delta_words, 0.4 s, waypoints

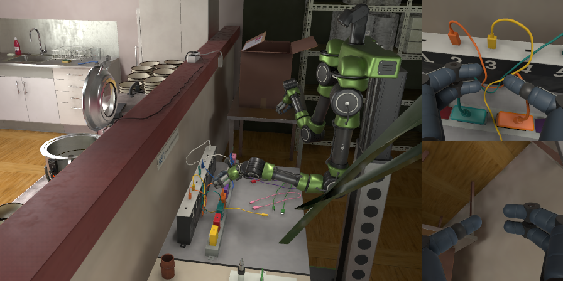R 457 806 2365, -33 91 26, -76 -9 -65, 26, tips 0 -22 130, 12 21 130, -12 21 131. L 17 902 1621, -86 51 4, 9 7 99, 26, tips 0 22 129, 12 -21 130, -12 -21 131. Base. Camera 1097, 0 39 92, 100 -1 0

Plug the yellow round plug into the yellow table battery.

R right 1 close 1t500500500i500500500m500501500 L right 107 down 22 away 5 tipnear 2 cw 4 tipright 20 open 1t500501501i500500500m500499500 B500500500
